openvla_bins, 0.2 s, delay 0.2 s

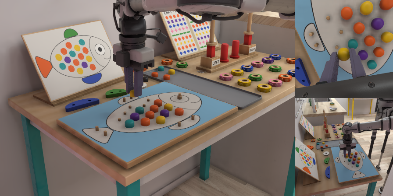R -36 -21 945, 1 92 40, 69 29 -67, 23. Base. Camera 1200, -1 -92 -40

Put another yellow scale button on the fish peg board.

119 136 115 128 128 129 0 128 128 128
